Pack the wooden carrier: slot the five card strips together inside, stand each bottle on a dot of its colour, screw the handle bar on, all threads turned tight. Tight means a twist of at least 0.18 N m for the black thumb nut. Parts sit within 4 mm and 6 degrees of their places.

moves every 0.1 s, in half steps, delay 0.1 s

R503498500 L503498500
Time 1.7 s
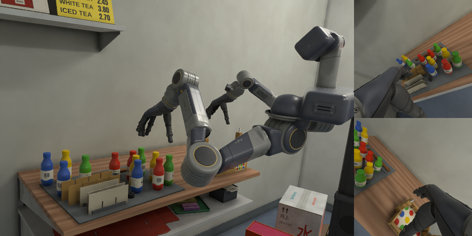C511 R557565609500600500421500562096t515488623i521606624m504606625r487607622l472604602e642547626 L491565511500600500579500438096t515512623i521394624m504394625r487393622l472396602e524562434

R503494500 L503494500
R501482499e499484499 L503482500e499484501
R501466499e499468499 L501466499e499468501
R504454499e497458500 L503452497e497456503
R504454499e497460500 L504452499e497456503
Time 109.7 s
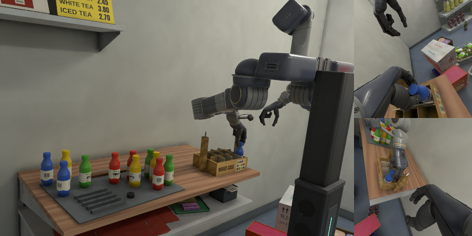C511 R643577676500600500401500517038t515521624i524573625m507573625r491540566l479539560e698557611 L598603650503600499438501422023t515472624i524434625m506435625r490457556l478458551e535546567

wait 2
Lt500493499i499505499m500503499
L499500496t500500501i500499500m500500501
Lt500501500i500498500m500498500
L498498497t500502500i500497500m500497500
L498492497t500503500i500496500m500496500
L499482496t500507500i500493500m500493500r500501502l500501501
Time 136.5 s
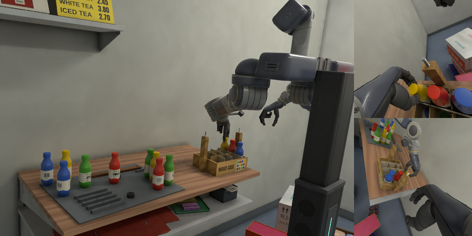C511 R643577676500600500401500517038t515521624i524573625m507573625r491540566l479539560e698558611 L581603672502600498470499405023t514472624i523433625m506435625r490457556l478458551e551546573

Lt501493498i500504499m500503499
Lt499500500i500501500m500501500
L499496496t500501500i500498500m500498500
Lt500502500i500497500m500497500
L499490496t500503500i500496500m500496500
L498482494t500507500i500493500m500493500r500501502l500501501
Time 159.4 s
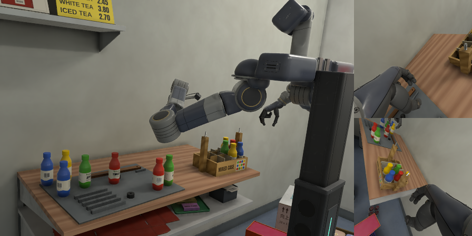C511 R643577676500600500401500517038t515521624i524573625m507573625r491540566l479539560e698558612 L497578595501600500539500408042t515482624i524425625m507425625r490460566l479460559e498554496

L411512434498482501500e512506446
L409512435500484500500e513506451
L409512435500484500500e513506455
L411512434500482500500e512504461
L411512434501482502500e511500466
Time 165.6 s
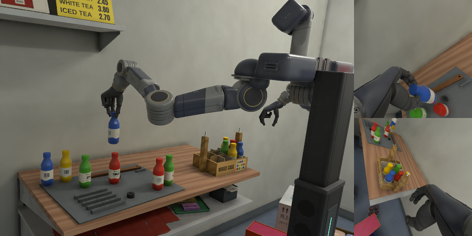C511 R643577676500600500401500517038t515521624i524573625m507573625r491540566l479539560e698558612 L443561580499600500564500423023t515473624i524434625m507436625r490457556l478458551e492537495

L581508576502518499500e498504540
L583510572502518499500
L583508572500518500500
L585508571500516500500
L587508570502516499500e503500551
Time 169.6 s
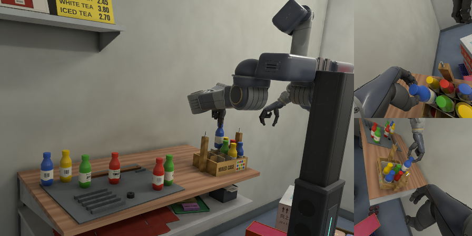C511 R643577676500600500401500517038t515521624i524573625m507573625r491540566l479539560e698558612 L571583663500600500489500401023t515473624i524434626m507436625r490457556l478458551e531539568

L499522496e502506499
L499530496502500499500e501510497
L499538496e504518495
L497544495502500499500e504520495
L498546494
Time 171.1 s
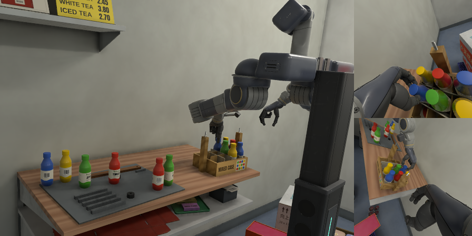C511 R643577676500600500401500517038t515521624i524573625m507573625r491540566l479539560e698558611 L570603663502600501489501401023t516473624i524434626m506436625r490457556l478458551e533548565

Lt500496499i500502499m500502499
Lt500501500i500499500m500499500
L499496496t500502500i500498500m500498500
Lt500503500i500497500m500497500
L499492496t500504500i500496500m500496500
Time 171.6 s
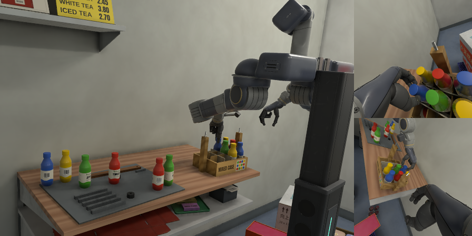C511 R643577676500600500401500517038t515521624i524573625m507573625r491540566l479539560e698558611 L570603663502600501489501401027t516475624i524432626m506434625r490457556l478458551e532548565

L499482496t500506500i500493500m500492500r500502503l500500503
L497460495m500493500r500501503l500501503
L493440493r500502506l501502506
L476426478500498500500r500501504l500501503
L456424462500496500500t499500500i499500500l500500503e448470479
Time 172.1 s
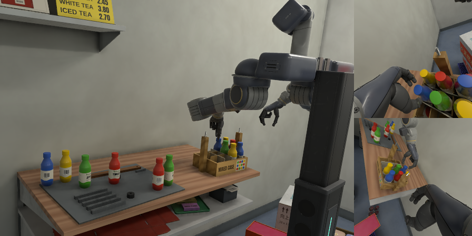C511 R643577676500600500401500517038t515521624i524573625m507573625r491540566l479539560e698558611 L569593662502600501489501401041t516481624i524425626m506426625r490459561l479460556e528545564

L437436448500494500500r500500502l500500502
L426454436498494501500r500500502
L422470429498494501500r500500502
L423484426500494500500r500500502l501500501e439506433
L425494423499492498500
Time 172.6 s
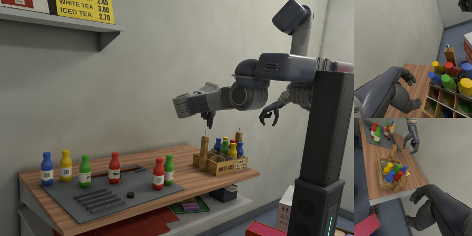C511 R643577676500600500401500517038t515521624i524573625m507573625r491540566l479539560e698558612 L551580647501600501494501400041t515481624i523425625m506426625r490459564l478460558e510543549

L425500420497492499500r500501501l500501501
L429506418498494501500
L432510415498494501500e464520413
L435512413500494500500e470516412
L437514412500494500500e478518409
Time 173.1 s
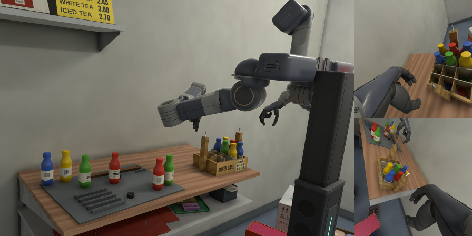C511 R643577676500600500401500517038t515521624i524573625m507573625r491540566l479539560e698558611 L531581625501600501501501400041t515481624i523425625m506426625r490460566l478461560e499548525

L442518412498492501500e487522408
L443518410498492501500e495524405
L447520408498494501500e503524402
L450522406497494499500e510522400
L453522404497494499500e520524400
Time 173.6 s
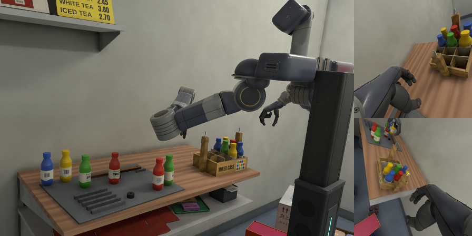C511 R643577676500600500401500517038t515521624i524573625m507573625r491540566l479539560e698558612 L515586601500600501508501400041t515481624i523425625m506426625r490460566l478461560e499555498

L455524403500494500500e529522399
L458526403500494500500e536518399
L463526407498492501500e541514410
L473528427
L482528452
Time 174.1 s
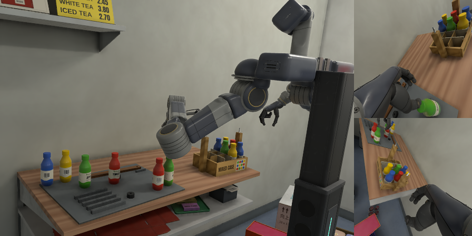C511 R643577676500600500401500517038t515521624i524573625m507573625r491540566l479539560e698558612 L504593576500600500514500401041t515481624i523425625m506426625r490460566l478461560e509561473

L492518477500498500500
hold
hold
hold
hold
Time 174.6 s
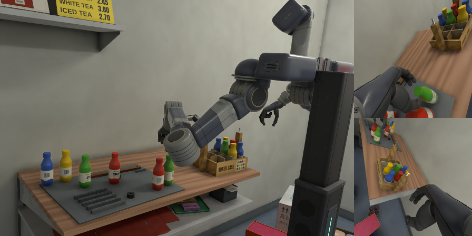C511 R643577676500600500401500517038t515521624i524573625m507573625r491540566l479539560e698558612 L503597572500600500515500401041t515481624i523425625m506426625r490460566l478461560e512562470

hold
L502500499
hold
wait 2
L499514498t500495500i500505500m500505500
L496526498
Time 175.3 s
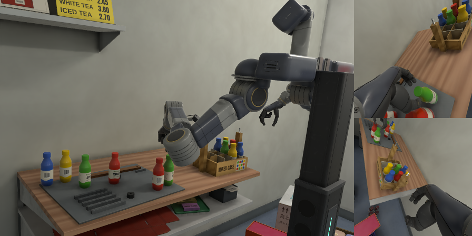C511 R643577676500600500401500517038t515521624i524573625m507573625r491540566l479539560e698558612 L503597572500600500515500401041t515481624i523425626m506426625r490460566l478461560e512562470

L498532497t500495500i500505500m500505500
L499528498t500495500i500505500m501505500
L501518497t500496500i500505500m501505500
L501506497t500496500i500506500m500505500
L501502497t500499500i500501500m499500500
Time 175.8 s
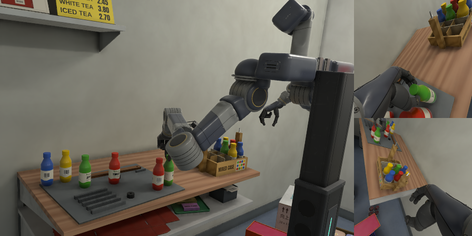C511 R643577676500600500401500517038t515521624i524573625m507573625r491540566l479539560e698558612 L502604572500600500515500401025t515474625i524433626m507434625r490460566l478461560e514565470

Lt501493498i500503499m500502499l501500499
Lt501488497i499505498m500504498r500500497l501500497
Lt501486496i499508498m500506498
Lr500500497l501500497
Lt501487497i499508498m500507498r500500497l501499497
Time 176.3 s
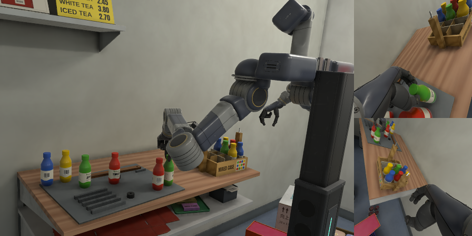C511 R643577676500600500401500517038t515521624i524573625m507573625r491540566l479539560e698558612 L502604572500600500515500401023t515472624i524433625m506435625r490460563l479461557e514565470

L501496497
L501478497r500500497l500500498
L503456501500502500500t501486496r500499497l500500498
L520438516500504500500e466470520
L541430530500504500500e456468539
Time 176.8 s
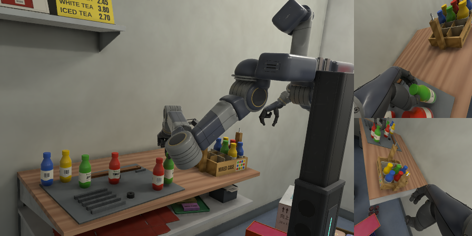C511 R643577676500600500401500517038t515521624i524573625m507573625r491540566l479539560e698558612 L503598573500600500514500401023t515472624i524434625m506435625r490460559l479460553e510562472

L562438547500506500500r499499498l500499499e456476560
L579454561500510500500e456482579
L585466566500510500500e461484593
L586472568500510500500r500498499l500499499e468486600
L586476568502510499500e478486605
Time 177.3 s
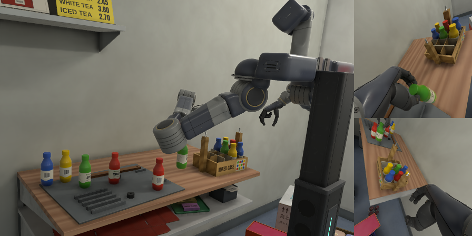C511 R643577676500600500401500517038t515521624i524573625m507573625r491540566l479539560e698558612 L519586586500600499508499400023t515472624i524434625m506435625r490459557l478459552e501557488

L587480567502510499500e488486609
L589484566500510500500e497484612
L588486569501510502500e507482613
L588486569503510501500e518482610
L587488567502510499500e526482605
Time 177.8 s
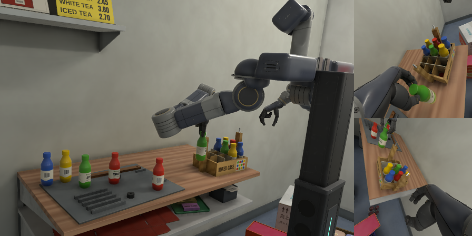C511 R643577676500600500401500517038t515521624i524573625m507573625r491540566l479539560e698558612 L545581608500600499497499400023t515472624i524434625m506435625r490457556l478459551e500552524

L587488567502510499500e536482601
L587488567502510499500e543480598
L587490567500510500500e549480592
L582492563500510500500e555482583
L561502546503508501500e542492553
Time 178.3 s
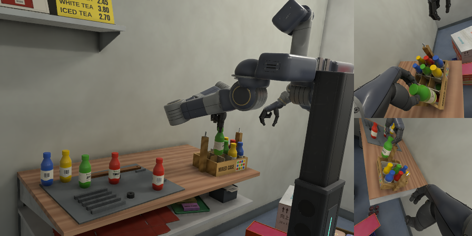C511 R643577676500600500401500517038t515521624i524573625m507573625r491540566l479539560e698558612 L569578627500600499488499401023t515472624i524434625m506435625r490457556l478459551e512546550

L535516525e524500525
L513516508502502499500e511504509
L502508499
hold
hold
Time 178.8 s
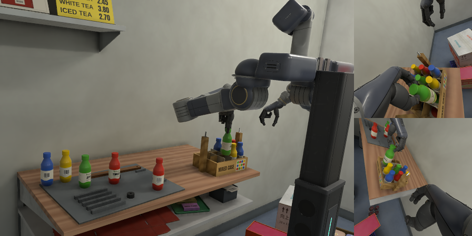C511 R643577676500600500401500517038t515521624i524573625m507573625r491540566l479539560e698558612 L576582632500600499485499401023t515472624i524434625m507435625r490457556l478459551e516547554

hold
L501506497
L501514497
L501518497
L501522497
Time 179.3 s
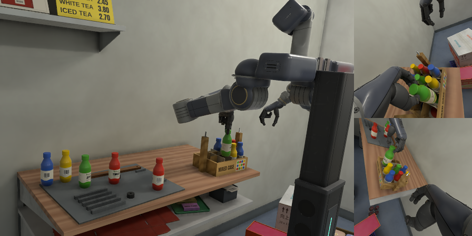C511 R643577676500600500401500517038t515521624i524573625m507573625r491540566l479539560e698558612 L577584633500600500485500401023t515472624i524434625m506435625r490457556l478459551e516548553

L498532497
L498540497
L498544497501500497500
L496546498
L496544498501500497500e502518489
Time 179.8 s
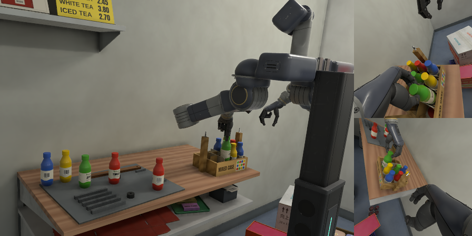C511 R643577676500600500401500517038t515521624i524573625m507573625r491540566l479539560e698558612 L576595633501600500485500401023t515472624i524434625m506435625r490457556l478459551e517555550

L498538497e502514492
L498530497e503512493
L499520496
L501508497
hold
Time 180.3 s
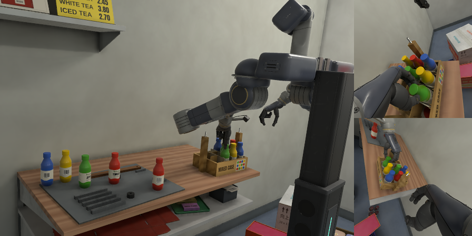C511 R643577676500600500401500517038t515521624i524573625m507573625r491540566l479539560e698558611 L576603633502600500485500401023t515472624i524434625m506435625r490457556l478459551e517557548

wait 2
Lt501493499i499504499m500503499
Lt500499500i500500501m500500501
L499500496t500501500i500498500m500498500
Lt500502500i500497500m500497500
L501494497t500503499i500496499m500496499
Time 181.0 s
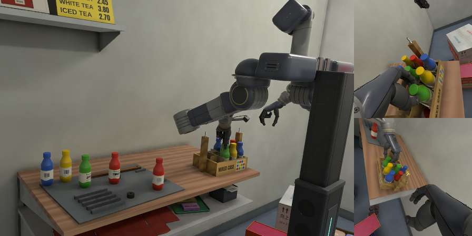C511 R643577676500600500401500517038t515521624i524573625m507573625r491540566l479539560e698558612 L576603633502600500485500401026t515474624i524432626m506434625r490457556l478459551e517557548

L501484497t500507500i500493500m500492500r500501502l500501501
L499466496r500503503l501503503
L494450494500498500500i500497500r500502506l501502505
L478434488499494498500r500501504
L458426480500490500500r500500503l500500502e470466491
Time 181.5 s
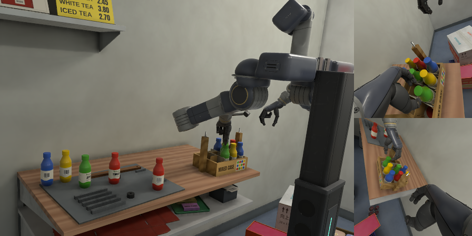C511 R643577676500600500401500517038t515521624i524573625m507573625r491540566l479539560e698558612 L574593632502600500487500401041t514481624i524425625m507425625r490460561l479461556e515554549

L440432475500488500500r500500502l500500502e461466478
R501498497 L430442470500484500500r500500502
R513498501 L420452466500482500500r500500502l501500502
R526498507500496500500 L419462465498482501500r500500502
R538498513500494500500 L417468466498480501500r500500502l500500502
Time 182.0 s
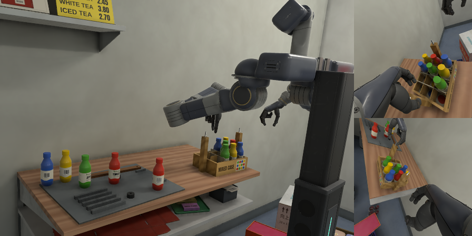C511 R646577677500600500401500515038t515521624i524573625m507573625r491540566l479539560e698557612 L554578625502600500502500400041t514481624i524425625m507425625r490460564l479461558e505548539

R542500516500494500500 L420474466498480501500e470488455
R539502515500494500500 L434480472500486500500l500500501e475488459
R532502512 L450486478500490500500
R519500507502498499500 L472490487500494500500
L491496494
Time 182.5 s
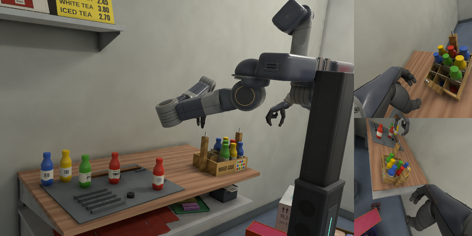C511 R655578681500600500401500511038t515521624i524573625m507573625r491540566l479539560e699554613 L539573619502600500514500401041t514481624i524425625m507425625r490460566l478461560e500547530

R501498497
hold
hold
hold
R498498494
hold
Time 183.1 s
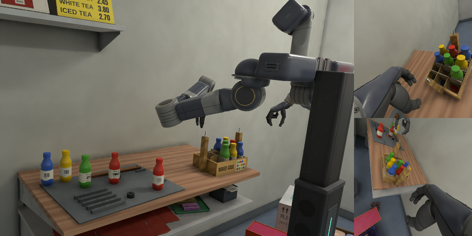C511 R655577681500600500401500511038t515521624i524573625m507573625r491540566l479539560e699554613 L539573619502600500514500401041t514481624i524425625m507425625r490460566l479461560e500547530

hold
hold
B503504498
B510514493
B518526486
B525535481
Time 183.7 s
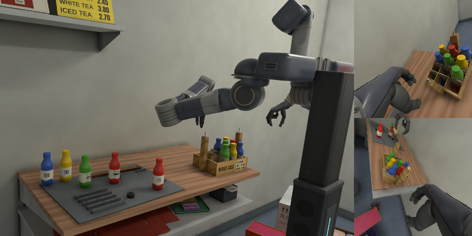C511 R654578680499600500401499513038t515521624i524573625m507573625r491540566l479539560e694554610 L537573619501600500513500401041t515481624i524425625m507425625r490460566l479461560e493547531

B526537481
B522531484
B513519490
hold
hold
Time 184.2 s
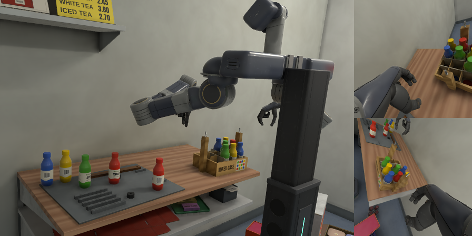C511 R640577676501600500402501518038t515521624i524573625m507573625r491540566l479539560e681555605 L519574621503600500507500400041t515481624i524425625m507425625r490460566l479461560e477547536

hold
hold
hold
hold
hold
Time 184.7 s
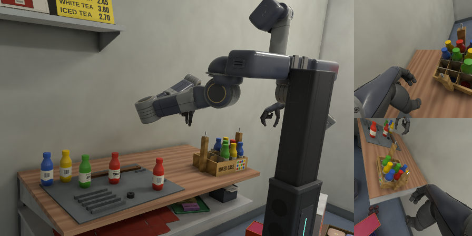C511 R643578676500600500402500518038t515521624i524573625m507573625r491540566l479539560e682554605 L523573622502600500507500400041t515481624i524425625m507425625r490460566l479461560e478547535

hold
R508500497500500500500
hold
L494496495
L483486491500498500500
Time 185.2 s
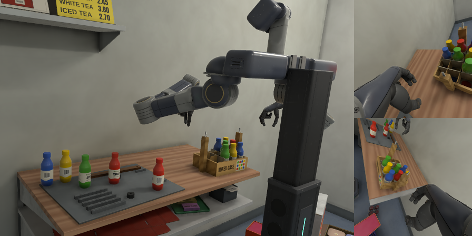C511 R644578676500600500402500518038t515521624i524573625m507573625r491540566l479539560e682554605 L523573622502600500507500400041t515481624i524425625m507425625r490460566l479461560e478547535

L465486481500492500500
L441498469500488500500
L421510460500484500500e481514436
L408516455500482500500e483514428
L404518453500480500500e487516427
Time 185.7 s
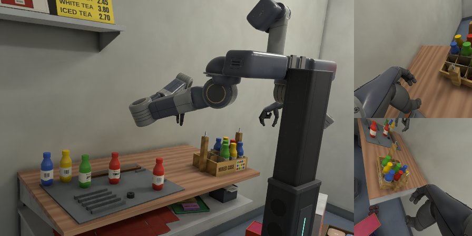C511 R643578676500600500402500518038t515521624i524573625m507573625r491540566l479539560e682554605 L508573615502600500518500402041t515481624i524425625m507425625r490460566l479461560e474549522

L402516451500480500500e494516429
L404516453500480503500e496514432
L404516453500480500500e500512437
L404516453500480500500e503512442
L402516454498480501500e505510448
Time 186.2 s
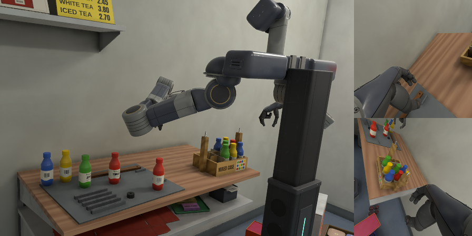C511 R643578676500600500402500518038t515521624i524573625m507573625r491540566l479539560e682554605 L482578603502600500536500407041t515481624i524425625m507425625r490460566l479461560e473553504

L402518454498480501500e506508452
L404516453501480502500e507506457
L404516453501480502500e508506461
L404516453500480500500e507504470
L404516453498480501500e505500476
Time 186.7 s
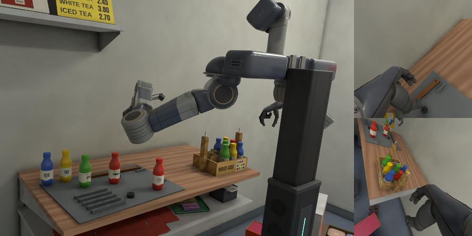C511 R643577676500600500402500518038t515521624i524573625m507573625r491540566l479539560e682554605 L455583591501600500553500415041t515481624i524425625m507425625r490460566l479461560e475554492

L404516453500480503500e504500479
L404516453501480502500e502498486
L404516453500480500500e500496490
L404516453500480503500e498494497
L404516453500480503500e496492501
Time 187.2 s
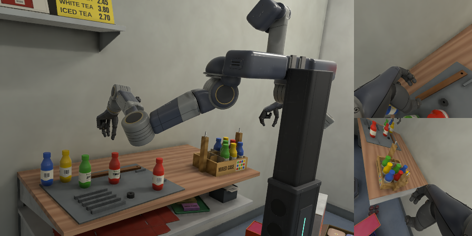C511 R643578676500600500402500518038t515521624i524573625m507573625r491540566l479539560e682554605 L428587578501600500568499426041t515481624i524425625m507425625r490460566l479461560e476554489

L405516455501480502500e493488508
L405516455501480502500
L405516455498480501500
L405516455498480501500
L420518461501484502500
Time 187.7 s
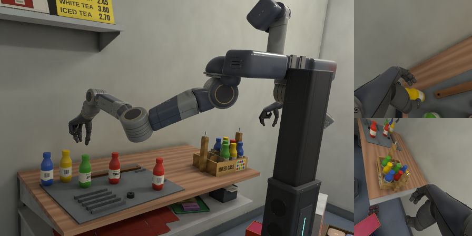C511 R643577676500600500402500518038t515521624i524573625m507573625r491540566l479539560e682554605 L401592566501600500580499441041t515481624i524425625m507425625r490460566l479461560e473550493

L445524471501488502500
L469522483500492503500
L488510494
hold
hold
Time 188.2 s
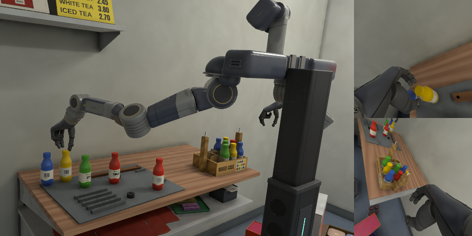C511 R643577676500600500402500518038t515521624i524573625m507573625r491540566l479539560e682554605 L390597561500600500585500447041t515481624i524425625m507425625r490460566l479461560e472550497

hold
hold
L502514499t500495500i500505500m500505500
L501526502
L502532503t500495500i500505500m500505500e500504507
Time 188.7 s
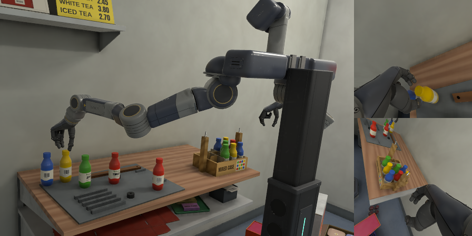C511 R643577676500600500402500518038t515521624i524573625m507573625r491540566l479539560e682554605 L390599561500600500585500447036t515479624i524428625m506428625r490460566l479461560e473551497

L503528500t500496500i500505500m500505500e499504506
L502518499t500496500i500505500m500505500
L502506499t500496500i500505500m500505500
Lt501500500i500499500m500505500
Lt501496499i499502499m500502499
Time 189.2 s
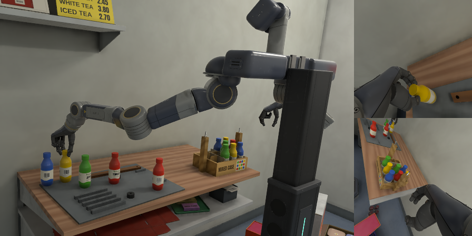C511 R643577676500600500402500518038t515521624i524573625m507573625r491540566l479539560e682554605 L390604562500600500585500447025t515474625i524434626m507435626r490460566l479461560e473551498

Lt501490497i499505498m500503498r500500498l500499498
Lt500488497i499506499r500500497l501500497
Lt500490498m500504498r500500497l501499497
Lr500500497l501499497
L502496499t501490498r500500497
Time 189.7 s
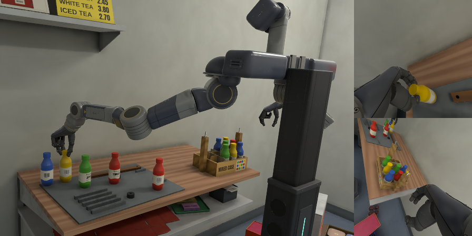C511 R643577676500600500402500518038t515521624i524573625m507573625r491540566l479539560e682554605 L391604562500600500585500447023t515473624i524434626m507435625r490460563l479460557e473552498

L502478499r500500497l500500498
L505460504500502500500t501489497i499506498m499505498r500500497l500500498
L523458530500506500500t501488497l500500498
L543468560500510500500t501487497i499507498m500506498r500499497l500499498
L559478581500514500500t501486496m500506498l500499498
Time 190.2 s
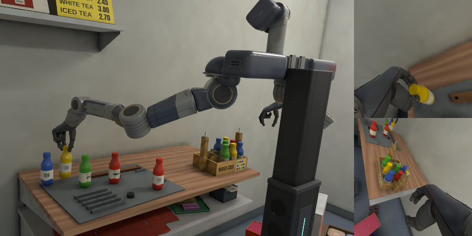C511 R643577676500600500402500518038t515521624i524573625m507573625r491540566l479539560e682554605 L392598564500600500584500446023t515473624i524434625m506435625r490460559l479460553e473550497

L566484586500516500500e498498527
L571488587500516500500r499499499l500499499e497498530
L572486584500516500500e498498534
L575488581502516499500e498498537
L576486580502518499500e501498534
